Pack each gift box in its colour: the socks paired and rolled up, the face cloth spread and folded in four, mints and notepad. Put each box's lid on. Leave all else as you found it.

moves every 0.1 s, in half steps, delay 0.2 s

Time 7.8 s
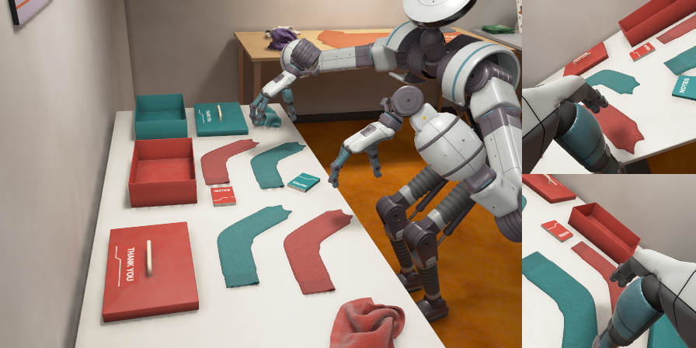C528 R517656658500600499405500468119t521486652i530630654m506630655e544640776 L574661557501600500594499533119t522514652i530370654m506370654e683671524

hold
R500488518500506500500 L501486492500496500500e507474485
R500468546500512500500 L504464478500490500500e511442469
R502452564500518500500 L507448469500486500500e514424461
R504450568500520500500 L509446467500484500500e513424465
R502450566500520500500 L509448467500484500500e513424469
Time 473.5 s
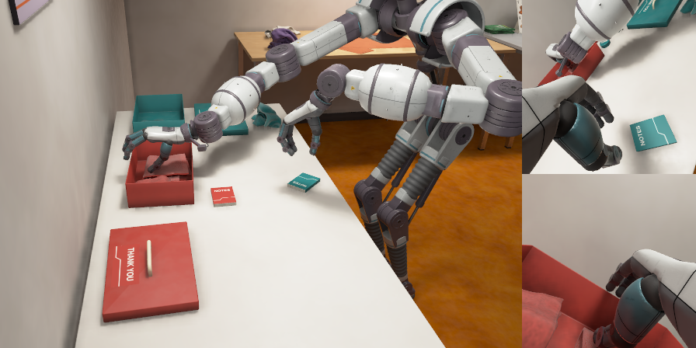C528 R405676606440579492422439489069t521514653i530603655m505603655e525618703 L537656590513599495592486462044t521474653i530410655m506410654e659600538

R488500497
R488500495
R488498495500500502500
R489498495
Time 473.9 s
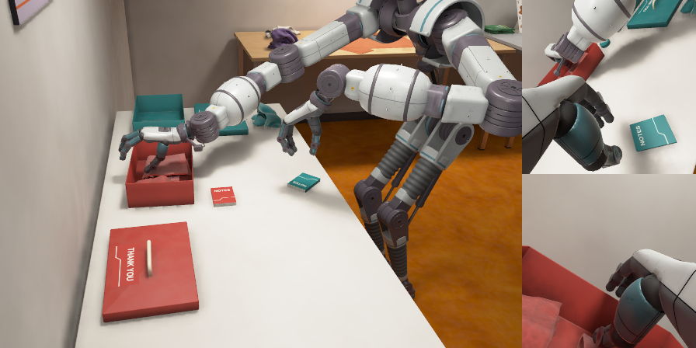C528 R402676605440579491421439489069t521514653i530603655m505603655e528617698 L537656590513599495592486462044t521474653i530410655m506410654e658600538

R492498497
hold
R498500500
hold
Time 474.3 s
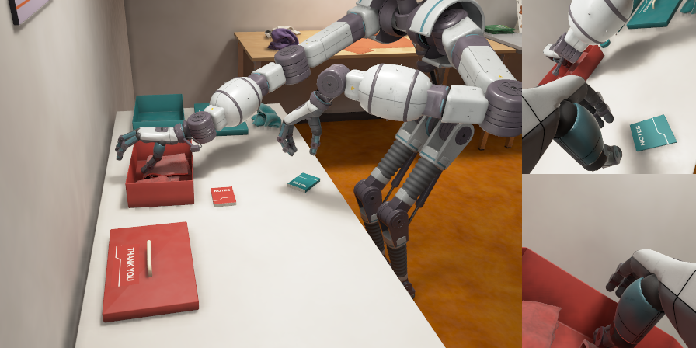C528 R400676604439579492422439489069t521514653i530603655m505603655e533616689 L537656590513599495592486462044t521474653i530410655m506410654e659600538

hold
hold
R504492500
R508482501
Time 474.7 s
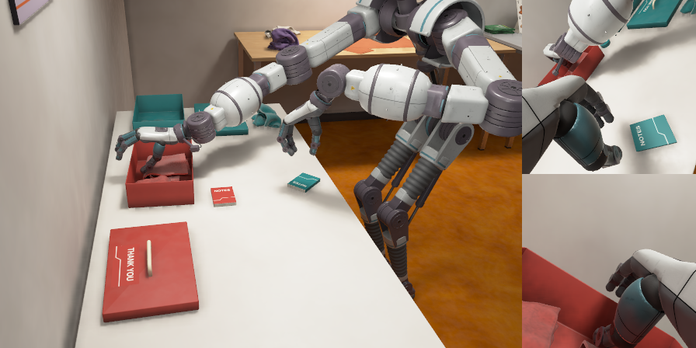C528 R400676604439579492422438489069t521514653i530603655m505603655e534616687 L537656590513599495592486462044t521474653i530410655m506410654e659600538

R509476505
R508478503
R508478501
R510478501500500498500i500499500m500499500
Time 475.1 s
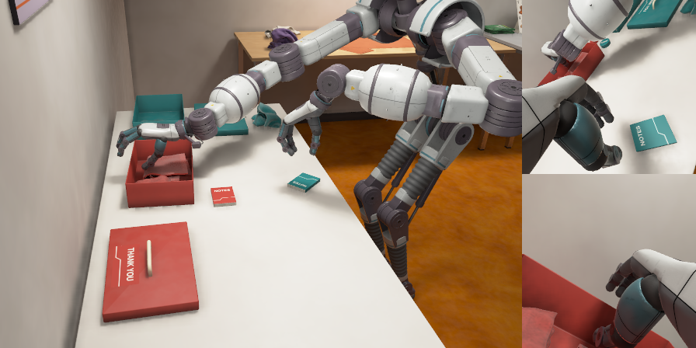C528 R401672605439579492422438489069t521514653i530603655m505603655e528616696 L537656591513599495592486462044t521474653i530410655m506410654e659600538

R517480508501502490500
R522482520502502482500t500501500m500498500
R524480526502500480500t500504500i500499500m500499500e465482561
R526480526502500478500t500508500i500497500m500498500
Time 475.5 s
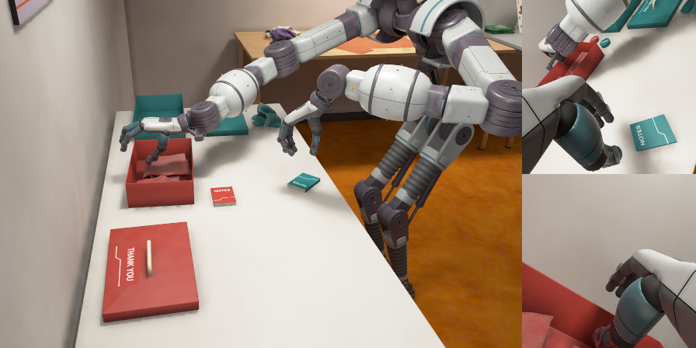C528 R405668606443582493419442489069t521513653i530602655m505603655e523615704 L537656590513599495592486462044t521474653i530410655m506410654e659600538

R526482524504500476500t500501500i500500499m500499500
R526484522504498476500t500504500i500497500m500497500
R526482522504498478500t500498500i500499500m500498500
R526482524504500478500t501500500i500498500
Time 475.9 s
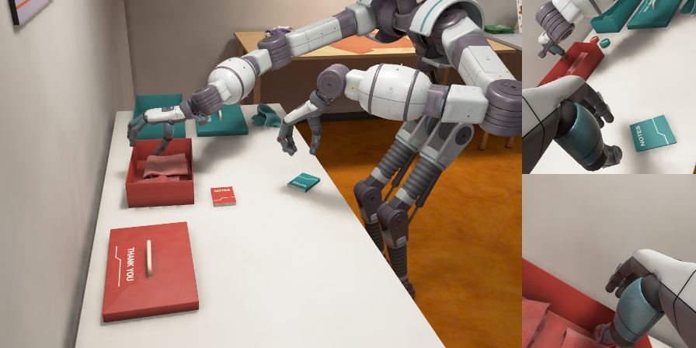C528 R411664612456590494411456488063t521518653i530601654m505601655e517612716 L537656590513599495592486462044t521474653i530410655m506410654e659600538

R526482524504502476500t500499500i500499500m500499500
R524484524504500476500t500501500i500498500m500498500
R526484522502500478500t500502500m500499500e488480523
R524484524504500478500t500507500i500496500m500498500
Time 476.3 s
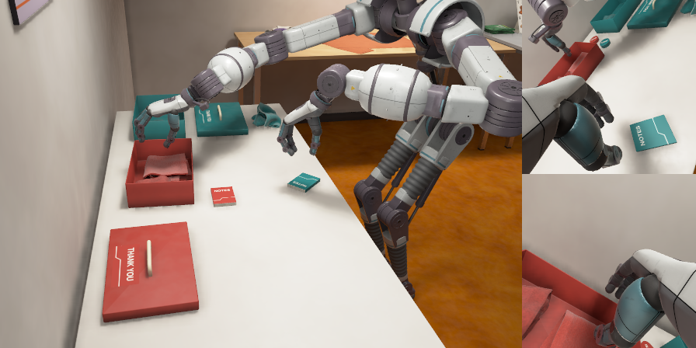C528 R417660617472596496405471487061t522518653i530599655m505599655e513609723 L537656590513599495592486462044t521474653i530410655m506410654e659600538

R524482524504500478500t499500500i500499500m500499500
R524484522502500478500t500504500i500496500m500497500
R513490515t500498500i500501500m500499500
R505496506501500494500i500501500
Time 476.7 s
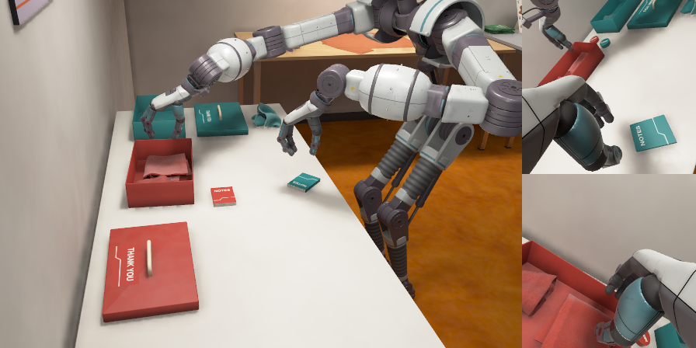C528 R424657622487599498402487486055t521521653i530596655m506597655e511605728 L537656590513599495592486462044t521474653i530410655m506410654e659600538

hold
hold
R497504508501502492500
R495506516503502484500t500501500i500499500
